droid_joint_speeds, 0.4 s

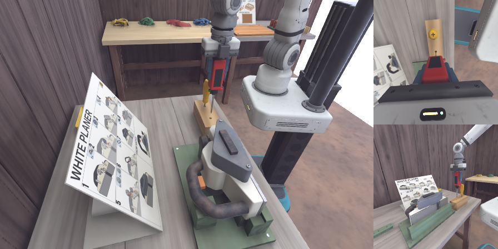R joints -36 0 127 0 53 -68, 349 210 237, -1 0 -100, -97 -23 0, 42. Torso joints 519. Base. Camera 444 856 537, 0 -78 -63, -100 -3 4

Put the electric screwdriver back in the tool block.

[0.00, 0.07, 0.06, 0.00, -0.12, 0.00, 0.71, 0.000, 0.000, 0.000, 0.000]
